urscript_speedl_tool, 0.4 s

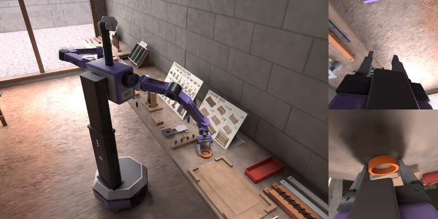R 277 1110 1228, 7 84 -53, 99 0 13, 79. L -611 879 2140, 0 100 1, -97 0 24, 52. Base. Camera 1131, 0 52 85, 100 1 0

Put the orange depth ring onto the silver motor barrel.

speedl(in_tool([0.009, -0.013, -0.171, -0.06, 0.04, -0.11]), a=5) # right
rq_move(69) # right
speedl(in_tool([0.000, 0.000, 0.000, 0.00, 0.00, 0.00]), a=5) # left
rq_move(114) # left
set_base([0.000, 0.000, 0.000])
